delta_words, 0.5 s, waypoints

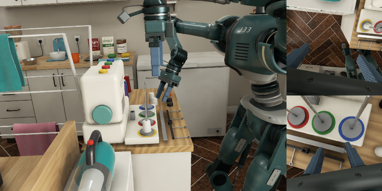R 62 394 1076, -43 88 -20, -43 0 90, 49. L 32 151 663, 0 100 0, 14 0 99, 110. Base. Camera 480, -2 33 94, 100 5 0

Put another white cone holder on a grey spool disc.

R left 36 down 13 away 200 ccw 14 L right 0 B500500500
